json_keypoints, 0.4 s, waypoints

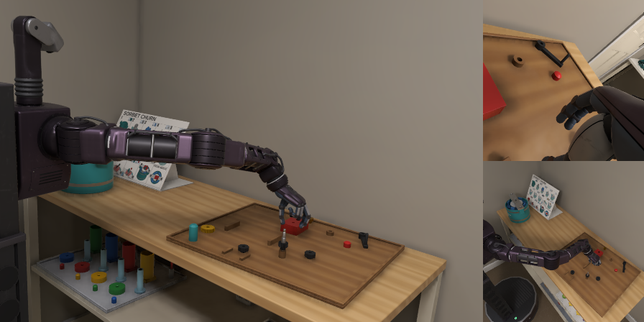R 522 -544 77, 0 1 -100, 35 -94 -1, 41, tips 13 12 105, 20 66 105, 5 67 105, -8 34 56, -18 32 50. Base. Camera -667 -1067 547, 84 50 -22, 53 -85 7
{"arm": {"points": [522.6, -544.6, 196.9, 511.9, -515.0, 77.1, 533.1, -572.4, 76.6], "thumb": [12.6, 12.5, 104.6], "index": [19.9, 66.1, 105.5], "middle": [5.2, 66.6, 105.3], "ring": [-8.1, 33.8, 55.8], "little": [-18.0, 32.2, 49.6]}, "base": [0.0, 0.0, 0.000]}

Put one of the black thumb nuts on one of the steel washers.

{"arm": {"points": [472.3, -624.9, 174.0, 468.8, -594.5, 54.0, 476.1, -655.2, 54.0], "thumb": [12.7, 13.0, 104.5], "index": [19.8, 65.6, 105.5], "middle": [5.2, 67.0, 105.3], "ring": [-8.3, 33.6, 55.3], "little": [-17.9, 32.2, 49.5]}, "base": [0.0, 0.2, 0.000]}
